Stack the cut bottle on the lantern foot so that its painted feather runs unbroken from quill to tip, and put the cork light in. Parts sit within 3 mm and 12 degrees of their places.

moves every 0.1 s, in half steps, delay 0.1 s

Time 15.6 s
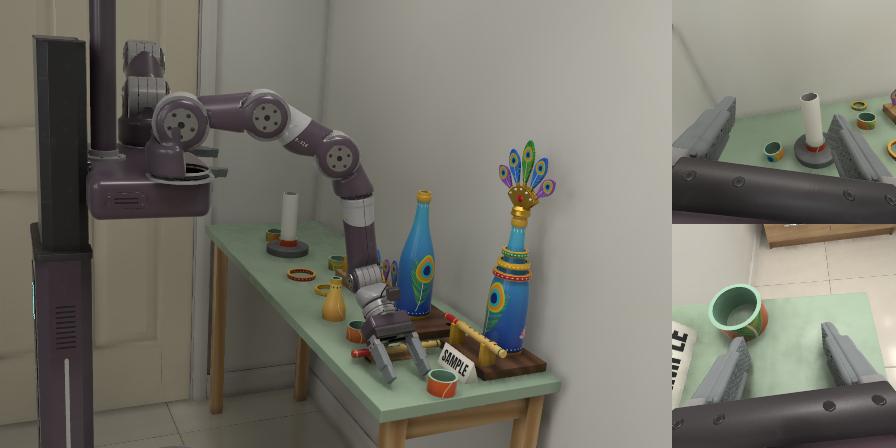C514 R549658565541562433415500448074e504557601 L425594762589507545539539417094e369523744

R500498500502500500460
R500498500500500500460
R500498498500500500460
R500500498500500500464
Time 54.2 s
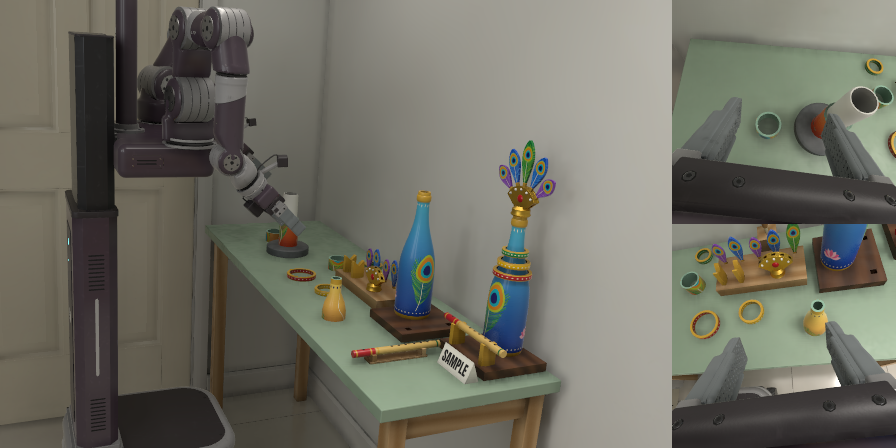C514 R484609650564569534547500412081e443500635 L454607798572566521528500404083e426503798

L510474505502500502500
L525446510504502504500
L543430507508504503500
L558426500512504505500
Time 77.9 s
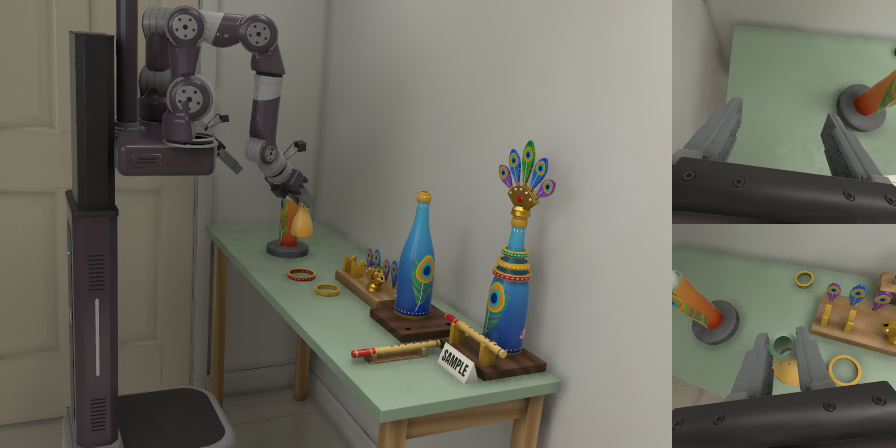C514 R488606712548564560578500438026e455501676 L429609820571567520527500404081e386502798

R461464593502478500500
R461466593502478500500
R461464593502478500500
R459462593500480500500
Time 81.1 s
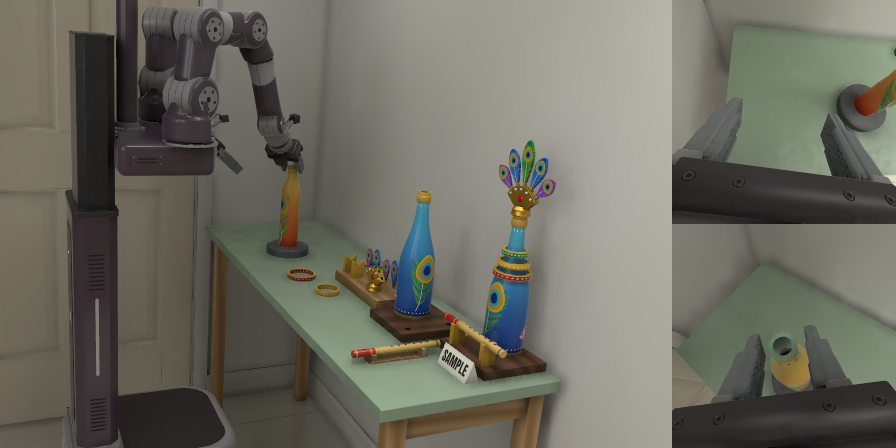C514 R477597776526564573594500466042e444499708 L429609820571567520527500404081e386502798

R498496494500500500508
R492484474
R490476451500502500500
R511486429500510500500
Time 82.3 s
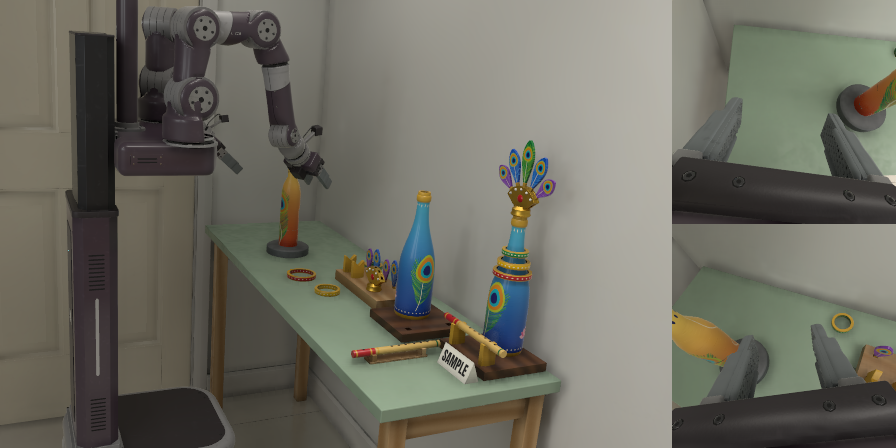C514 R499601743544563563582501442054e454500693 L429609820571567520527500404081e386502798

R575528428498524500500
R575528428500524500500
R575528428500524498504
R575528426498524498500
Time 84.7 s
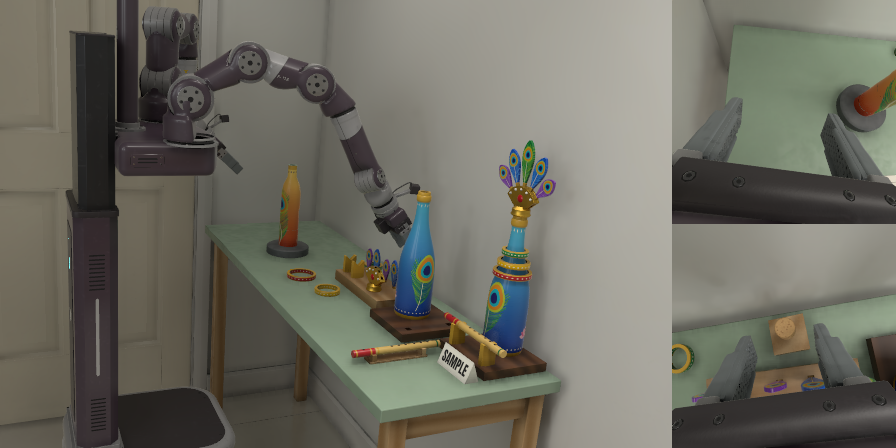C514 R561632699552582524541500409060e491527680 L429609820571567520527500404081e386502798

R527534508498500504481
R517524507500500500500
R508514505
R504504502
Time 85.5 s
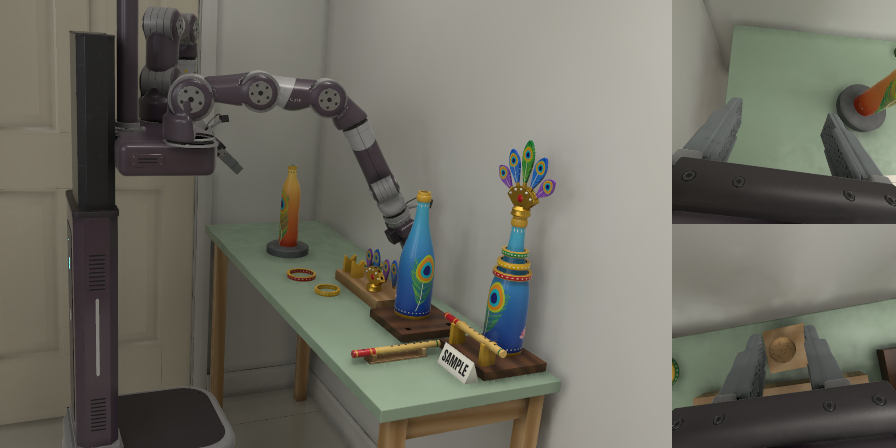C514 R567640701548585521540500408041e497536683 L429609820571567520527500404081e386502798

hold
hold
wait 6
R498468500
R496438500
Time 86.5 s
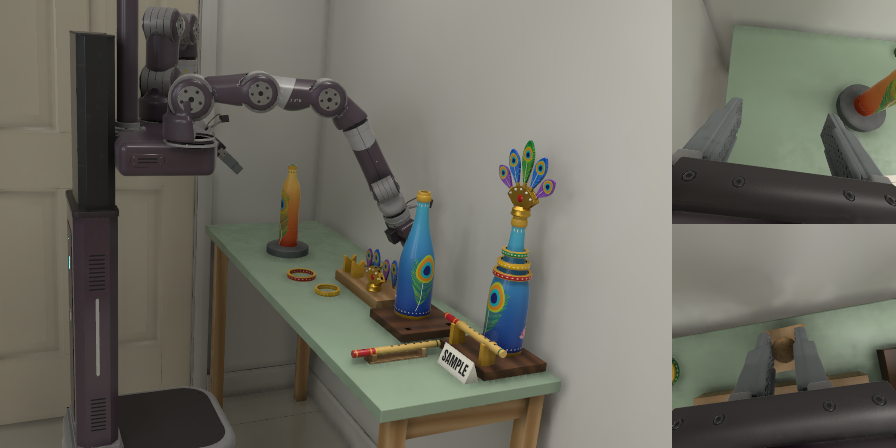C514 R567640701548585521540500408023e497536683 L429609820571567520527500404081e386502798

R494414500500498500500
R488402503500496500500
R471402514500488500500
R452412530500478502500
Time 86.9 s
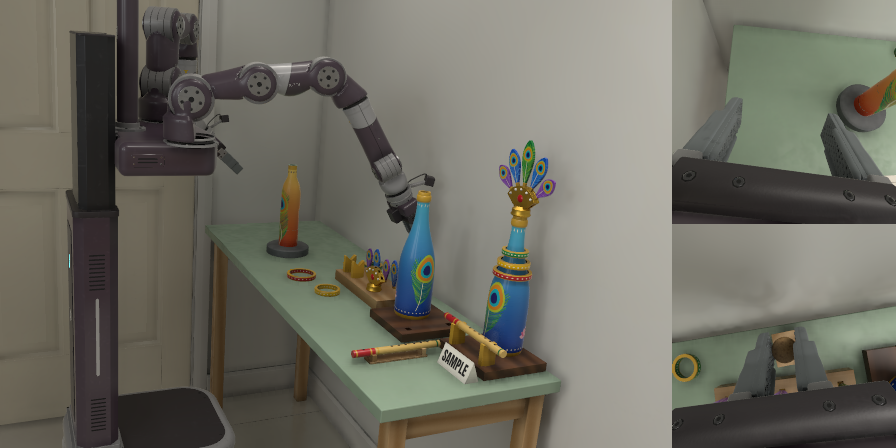C514 R567623702549585522541500409023e495520682 L429609820571567520527500404081e386502798

R437424539500474502500
R427436545500474502500
R419446550500474502500
R416452552500474502500
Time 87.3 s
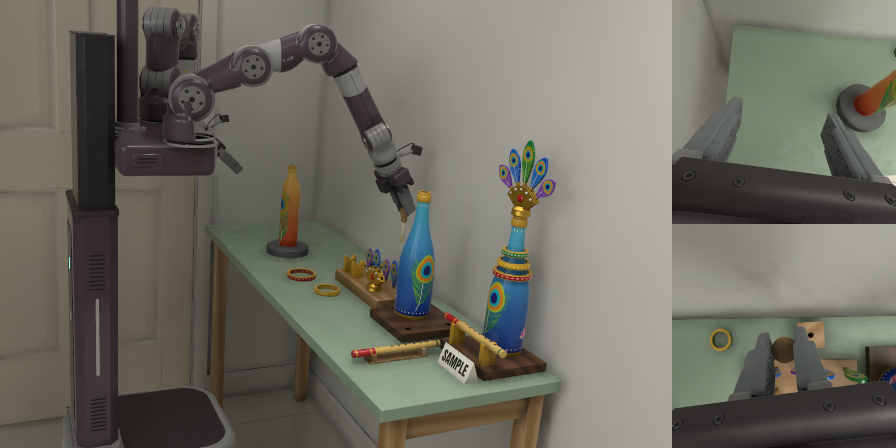C514 R555606710544585529556499417023e488502684 L429609820571567520527500404081e386502798

R412456554502472502500
R412462554502472502500
R412464554500472502500
R412462554500472502500
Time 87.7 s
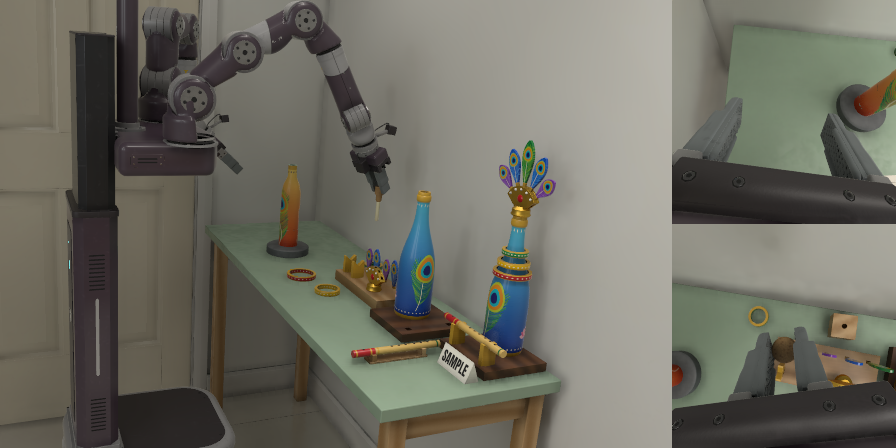C514 R538596722538585537571500430023e478490688 L429609820571567520527500404081e386502798

R412462552502474502500
R412462552502474502500
R412462554500472500500
R412462554500472500500
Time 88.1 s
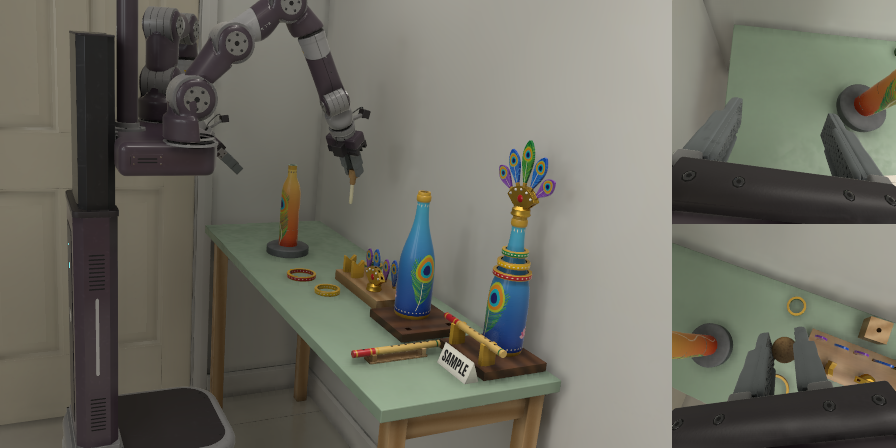C514 R519588734530585544583500444023e467481692 L429609820571567520527500404081e386502798

R414462552500472502500
R414462552502472502500
R414462552502474502500
R414462552500474502500
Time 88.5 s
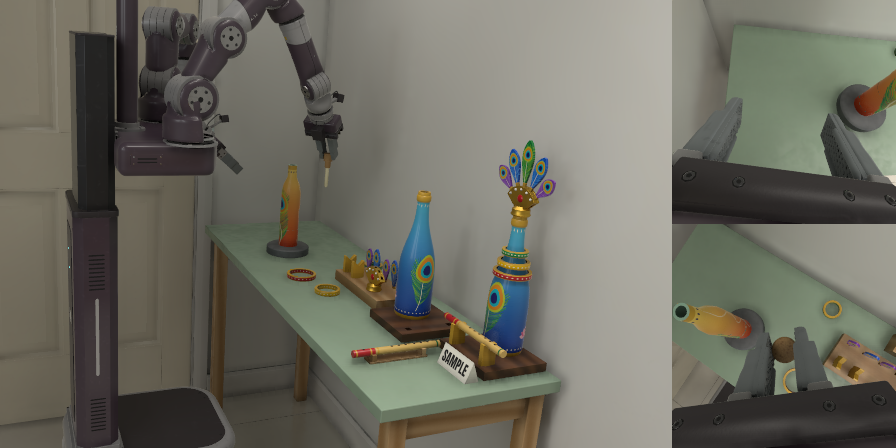C514 R501580746521585549593499462023e456474695 L429609820571567520527500404081e386502798

R412462552500472502500
R415462550500474502500
R427466543502478502500
R444472532502482502500
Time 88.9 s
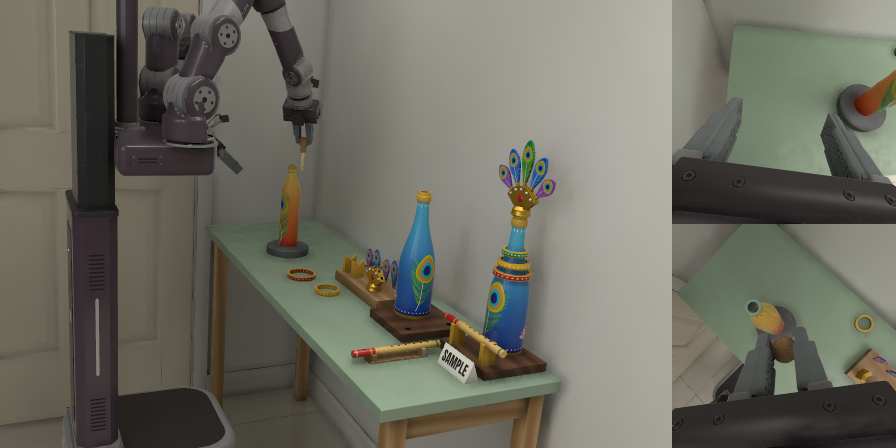C514 R482572757511585551598499480023e445469697 L429609820571567520527500404081e386502798

R469484516500488502500
R490494503
R498498498
hold
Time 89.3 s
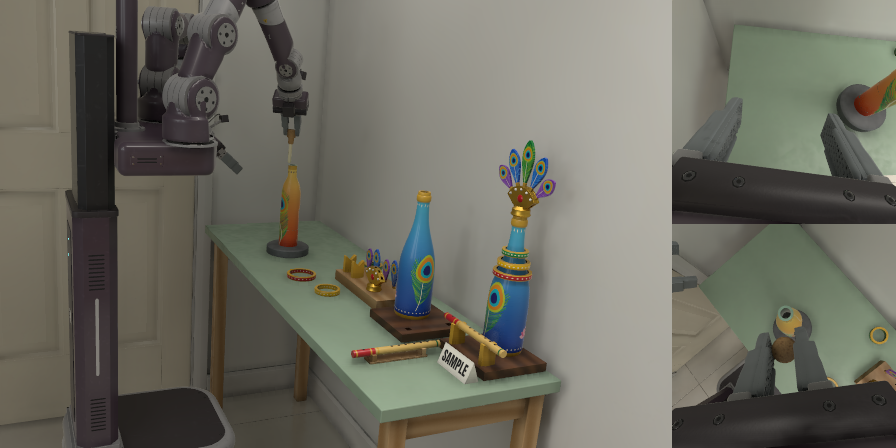C514 R475569762506585552599500489023e441468697 L429609820571567520527500404081e386502798

hold
hold
hold
R500498496
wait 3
R504500528
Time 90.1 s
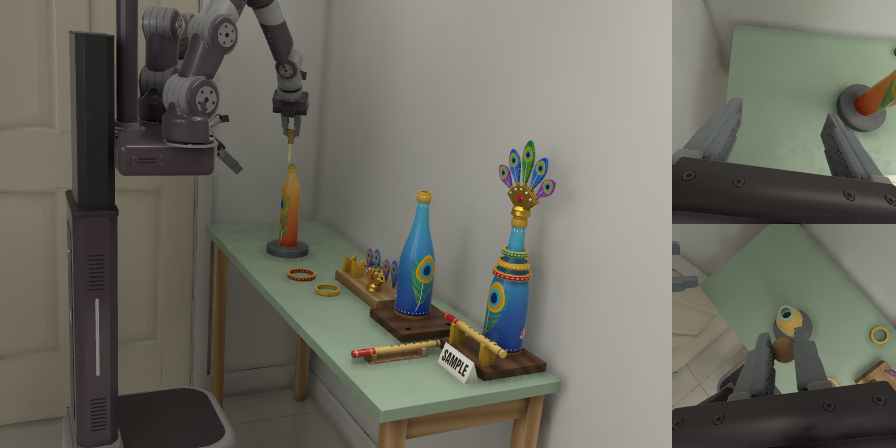C514 R475569762506585552599500489023e441468697 L429609820571567520527500404081e386502798

R508500556
R509500566
R508498560
R505500536
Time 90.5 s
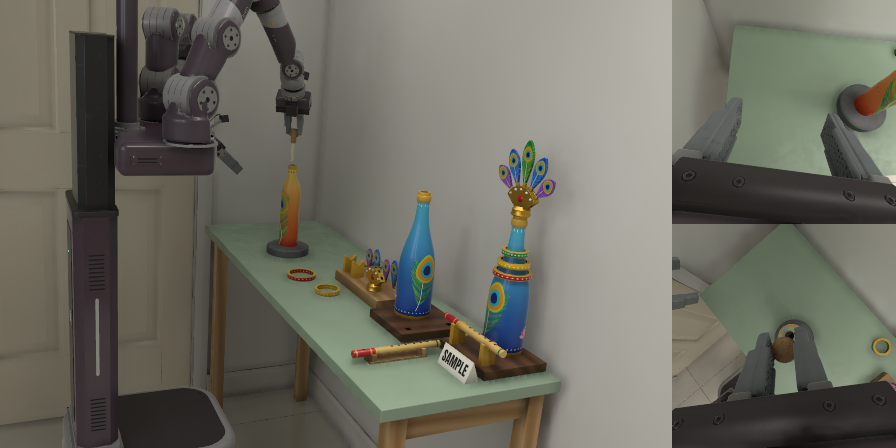C514 R476569774505585552599501489023e443471703 L429609820571567520527500404081e386502798

R501502510
R498506498
R498512496
R498518498
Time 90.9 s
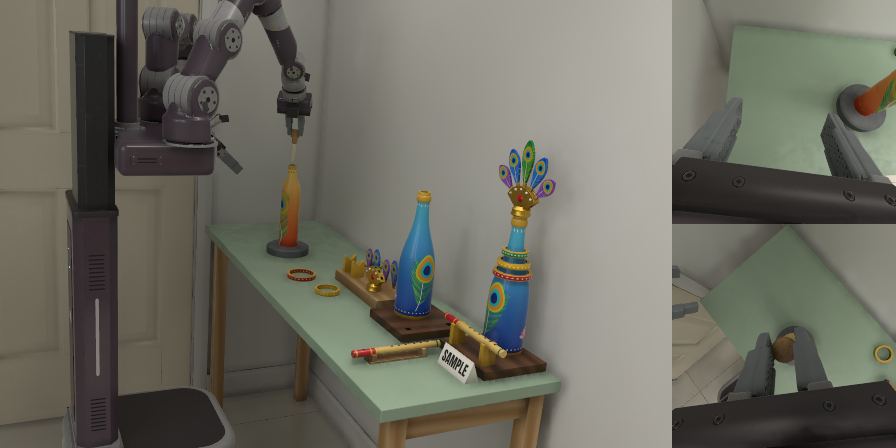C514 R477571777505585552599500489023e444473706 L429609820571567520527500404081e386502797

R500524498
R500530496
R500538496
R500548496
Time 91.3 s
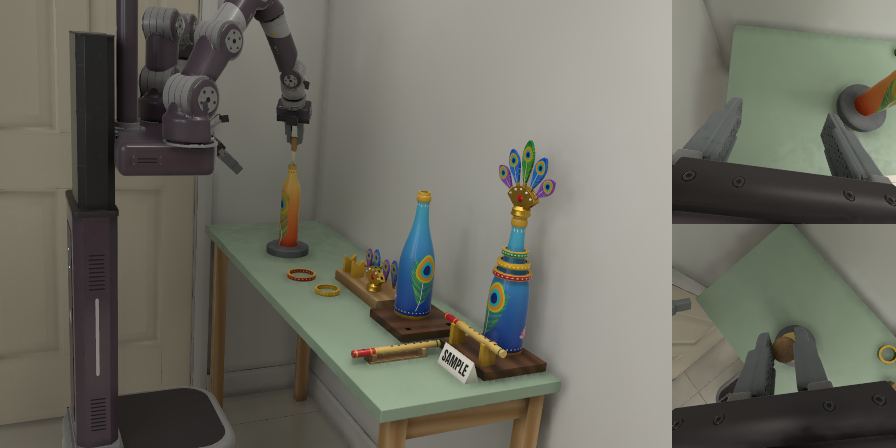C514 R477577777505585552599501489023e446476709 L429609820571567520527500404081e386502798

R500556496
R498550496
R498536498
R498522498
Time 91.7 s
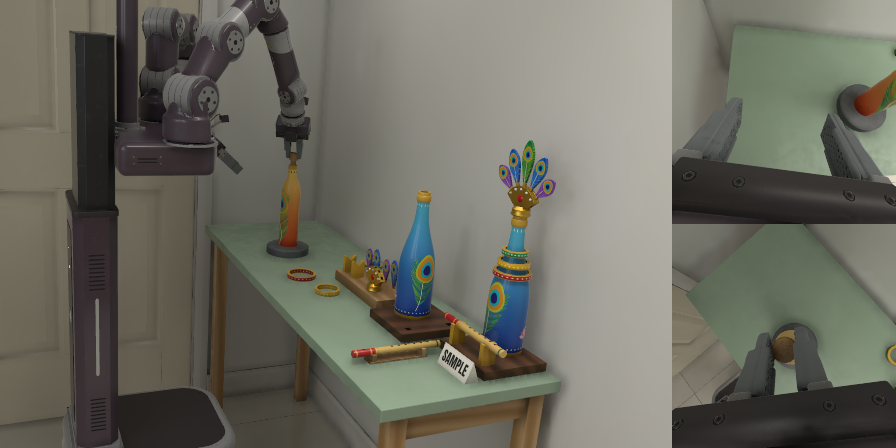C514 R477589777505585552599501489023e450482714 L429609820571567520527500404081e386502798

R500510496
R500502496
hold
hold
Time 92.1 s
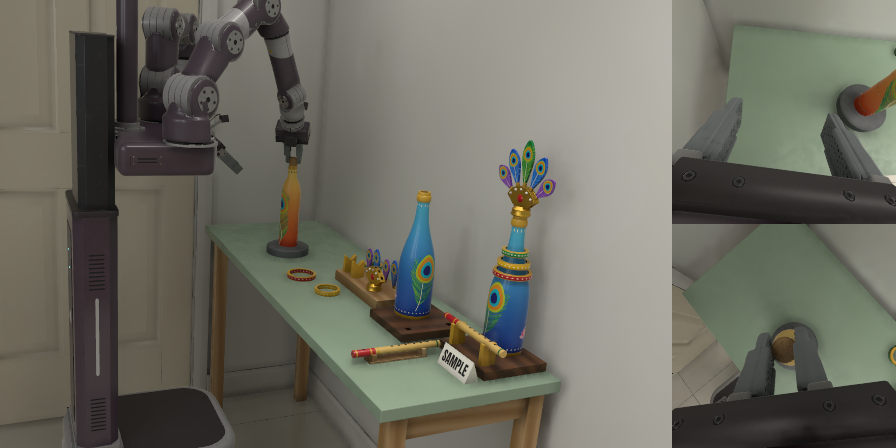C514 R477591776505585552599500489023e451484715 L429609820571567520527500404081e386502798

R498498498500500500518
hold
hold
hold
R499488488502500500508
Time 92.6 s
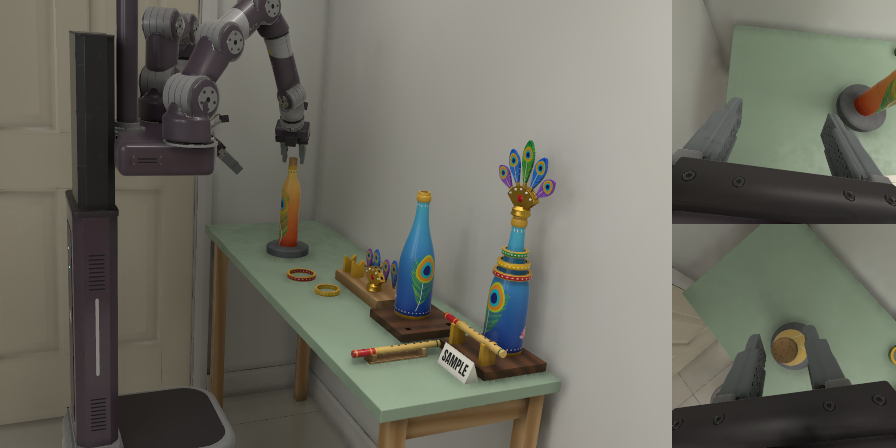C514 R477591777505585552599500489041e451484715 L429609820571567520527500404081e386502798

R498468472
R492460448502500500500
R487464425504500500500
R484474411508500499500
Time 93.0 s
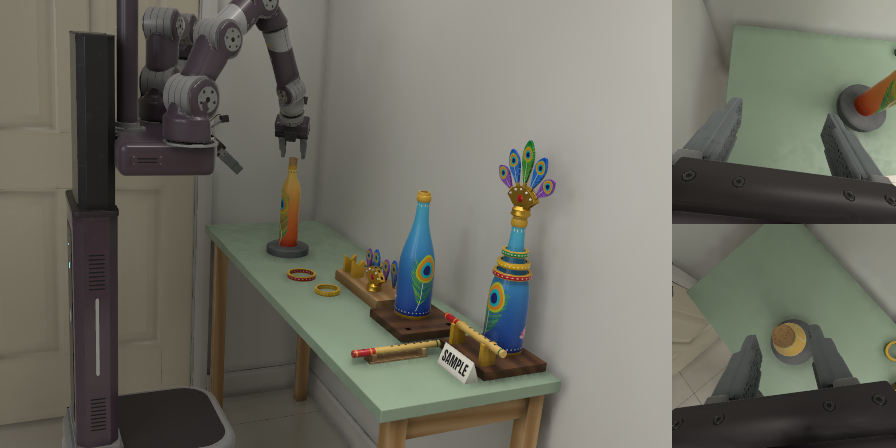C514 R476586771506584553599500489049e449479710 L429609820571567520527500404081e386502798

R483486405508500499500
R483492405508500499500
R483494405508500499500
R484498413508500499500
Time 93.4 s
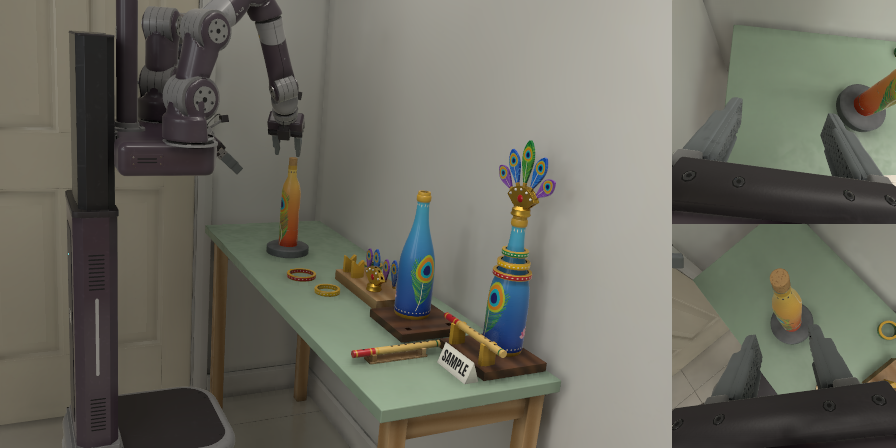C514 R473582751507581559599500489049e446474696 L429609820571567520527500404081e386502798

R487500427506500500500
R491500453
R496500478500500500500
hold
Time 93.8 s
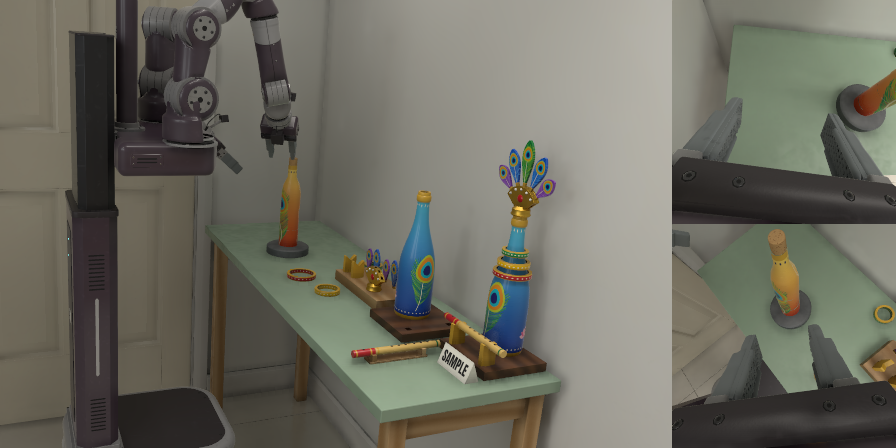C514 R470581736507578563599500489049e445472686 L429609820571567520527500404081e386502798

hold
hold
hold
hold
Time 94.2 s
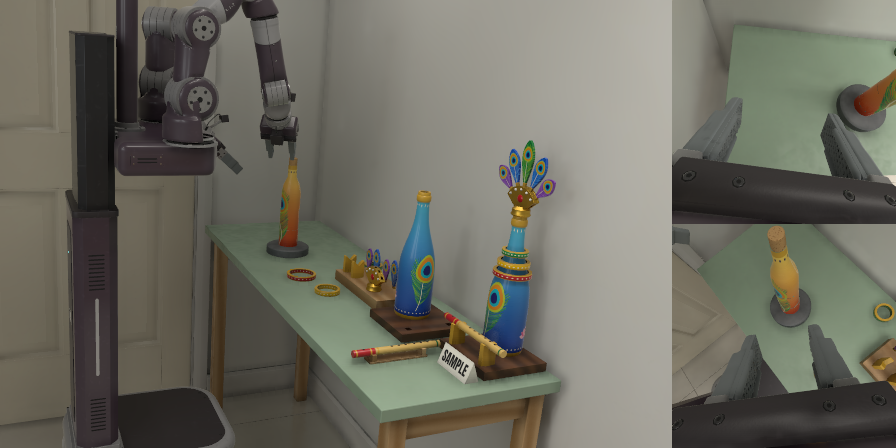C514 R470581736507578562599500489049e445472686 L429609820571567520527500404081e386502798

hold
hold
hold
hold
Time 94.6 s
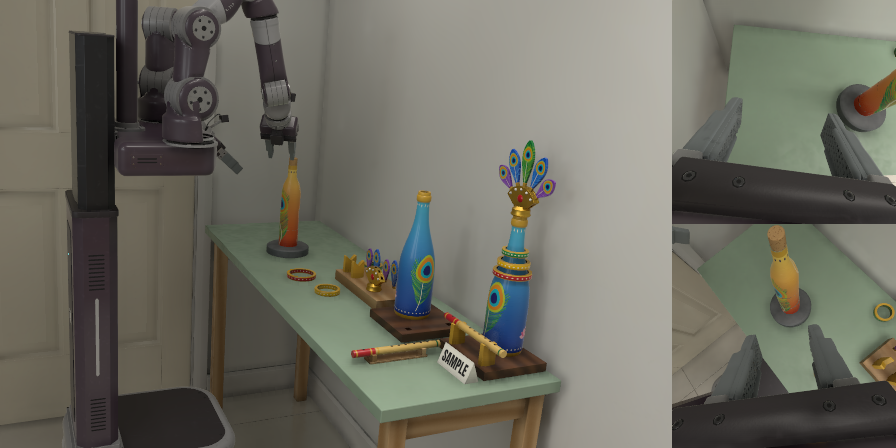C514 R470581736507578562599500489049e445472686 L429609820571567520527500404081e386502798

hold
hold
hold
hold
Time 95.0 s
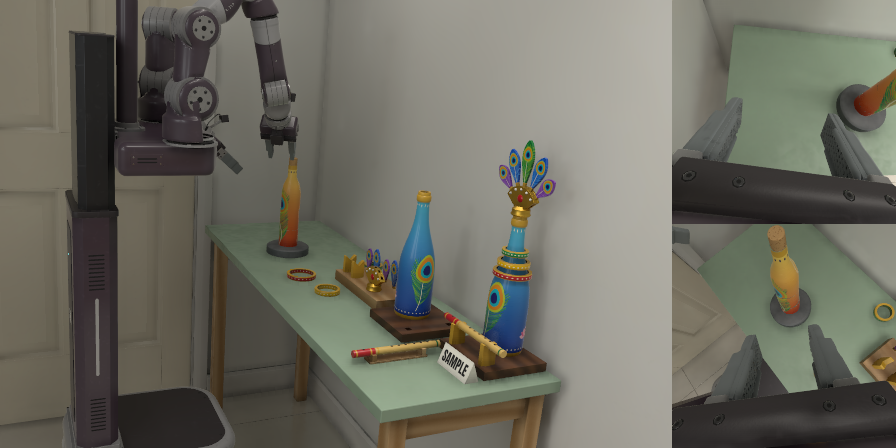C514 R470581736507578562599500489049e445472686 L429609820571567520527500404081e386502798

done
